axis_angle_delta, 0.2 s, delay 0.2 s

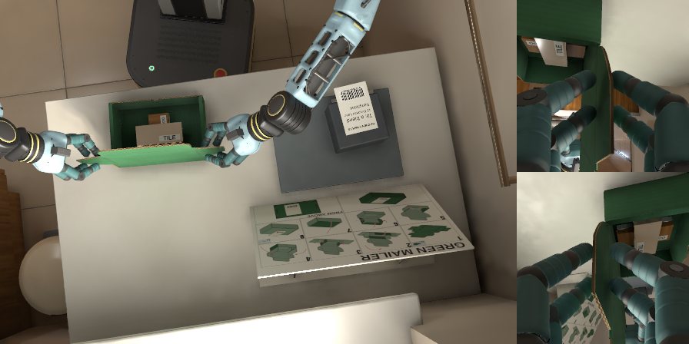R 559 -69 959, -1 53 -85, -100 1 2, 13, tips 18 -15 131, 19 14 131, -19 14 131, -19 -13 131. L 508 195 944, 28 -67 -69, 91 40 -2, 10, tips 19 13 131, 19 -14 131, -19 -14 131, -19 14 131. Base. Camera 685 307 2134, -12 -1 -99, -10 99 0

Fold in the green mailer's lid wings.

right position: 0.0 0.0 0.0; gripper: 0.3; thumb: 0.0 0.1 0.0; index: 0.0 -0.8 0.0; middle: 0.0 -0.2 -0.1; ring: 0.0 0.9 0.0
left position: 0.0 0.0 0.0; gripper: 0.1; thumb: 0.0 -0.1 0.0; index: 0.0 0.8 0.0; middle: 0.0 0.2 -0.1; ring: 0.0 -0.8 0.0
base: 0.0 0.0 0.0
